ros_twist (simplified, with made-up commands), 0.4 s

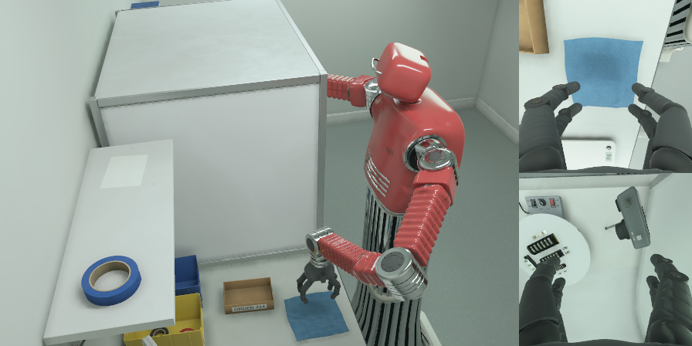R 477 -261 313, 0 0 -100, 0 100 0, 126, tips 18 -74 147, 18 74 147, -18 74 147, -18 -74 147. L 363 239 99, 2 -1 -100, -100 -3 -2, 75, tips 18 46 147, 18 -45 147, -18 -45 147, -18 45 147. Camera 648 1299 1365, -9 -81 -58, -99 15 -5

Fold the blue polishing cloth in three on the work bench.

right_twist: {linear: {x: 0.000, y: 0.000, z: 0.000}, angular: {x: 0.00, y: 0.00, z: 0.00}}
right_gripper: {position: 0.126}
right_thumb: {thumb_x: 0.000, thumb_y: 0.000, thumb_z: 0.000}
right_index: {index_x: 0.000, index_y: 0.000, index_z: 0.000}
right_middle: {middle_x: 0.000, middle_y: 0.000, middle_z: 0.000}
right_ring: {ring_x: 0.000, ring_y: 0.000, ring_z: 0.000}
left_twist: {linear: {x: -0.009, y: 0.001, z: 0.000}, angular: {x: 0.01, y: 0.04, z: 0.02}}
left_gripper: {position: 0.075}
left_thumb: {thumb_x: 0.000, thumb_y: 0.000, thumb_z: 0.000}
left_index: {index_x: 0.000, index_y: 0.000, index_z: 0.000}
left_middle: {middle_x: 0.000, middle_y: 0.000, middle_z: 0.000}
left_ring: {ring_x: 0.000, ring_y: 0.000, ring_z: 0.000}
